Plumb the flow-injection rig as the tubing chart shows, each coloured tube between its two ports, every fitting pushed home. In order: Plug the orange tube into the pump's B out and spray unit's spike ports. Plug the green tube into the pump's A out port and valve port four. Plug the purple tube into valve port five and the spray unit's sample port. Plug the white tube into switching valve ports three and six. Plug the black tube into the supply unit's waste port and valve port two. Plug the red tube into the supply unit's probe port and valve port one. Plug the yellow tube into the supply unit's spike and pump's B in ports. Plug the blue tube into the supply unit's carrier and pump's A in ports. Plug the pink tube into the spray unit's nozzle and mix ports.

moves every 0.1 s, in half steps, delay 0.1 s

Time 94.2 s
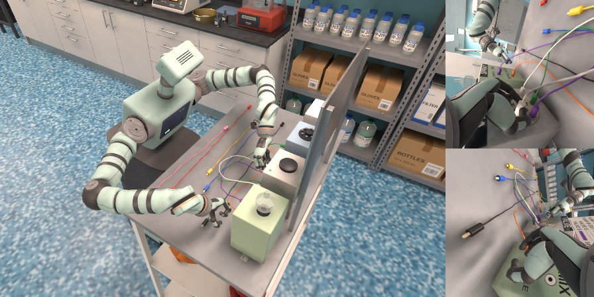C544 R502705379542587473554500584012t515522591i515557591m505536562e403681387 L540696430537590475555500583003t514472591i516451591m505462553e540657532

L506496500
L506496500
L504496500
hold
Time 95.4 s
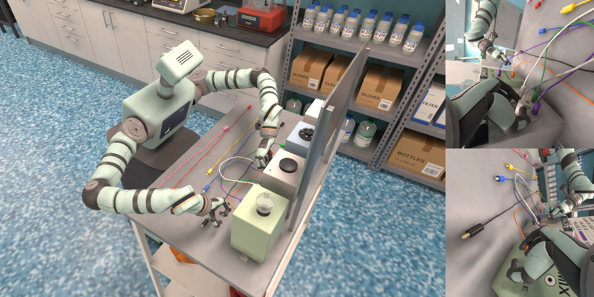C544 R501705380542587473554500584012t515522591i515557591m505536562e403681387 L542696429536588469565500576002t516471590i516451591m505462554e541662531

L510500498500512500500
L512498498500508500500
L512498498500506500500
L512498494502496502500e492498488
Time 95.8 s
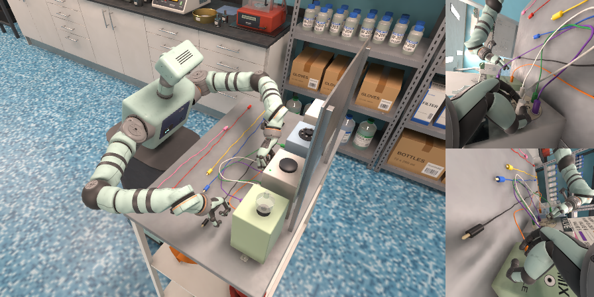C544 R501705380542587473554500584012t515522591i515557591m505536562e404681387 L543696428533588466572499569001t517471590i516451591m505462552e541665529

L512498492502488504500
L512498494500490502500
hold
L506498502500498500500
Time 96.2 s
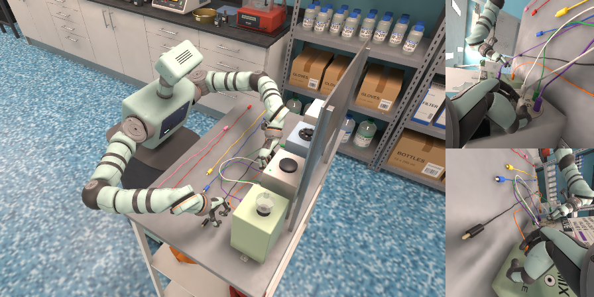C544 R501705380542587473554500584012t515522591i515557591m505536562e404681387 L544696427533589469569500573001t518470590i516451591m505462552e540663529

hold
hold
L502498502
L500496504t499485491i503516489
Lt499494497i501506497
